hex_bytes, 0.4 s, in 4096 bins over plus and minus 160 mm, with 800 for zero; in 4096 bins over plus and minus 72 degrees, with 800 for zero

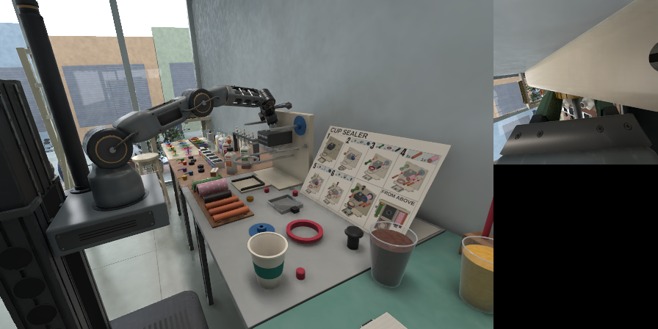R 111 178 1205, 17 62 76, 29 71 -65, 51. Base. Camera 452, -2 32 95, 100 7 0

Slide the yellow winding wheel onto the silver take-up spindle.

82A7F58168008008007DF800800800
